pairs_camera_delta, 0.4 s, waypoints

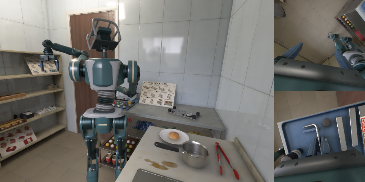R -324 141 1625, -35 88 32, 34 -19 92, 14. L -727 -178 1130, -3 98 22, 100 1 8, 110. Base. Camera 519, 3 -98 -22

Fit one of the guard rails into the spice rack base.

R: grip=-14 | base forward=+0 left=+0 turn_left=+0.0
